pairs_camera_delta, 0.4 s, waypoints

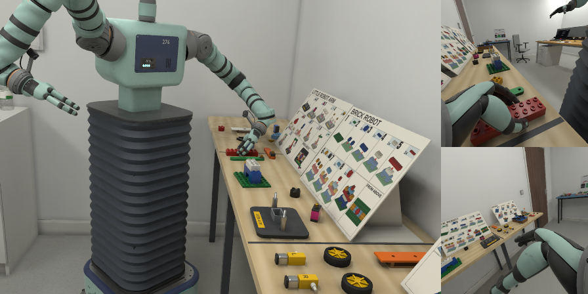R -384 -107 995, 69 44 58, 51 27 -81, 81, tips 13 -10 103, 18 89 104, 3 90 105. L 74 17 1570, -69 71 13, -12 -29 95, 28, tips 12 -18 104, 18 -59 105, 4 -60 105. Base. Camera 464, 7 -96 -28

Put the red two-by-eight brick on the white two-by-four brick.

R: position x=+0 y=+0 z=+0 thumb thumb_x=+0 thumb_y=+0 thumb_z=+0 | L: position x=+2 y=-13 z=-4 rotation rx=+0.2 ry=-1.5 rz=-0.4 grip=-16 thumb thumb_x=+1 thumb_y=-11 thumb_z=-2 index index_x=+0 index_y=+6 index_z=-1 middle middle_x=+0 middle_y=+3 middle_z=-1 | base forward=+0 left=+0 turn_left=+0.0
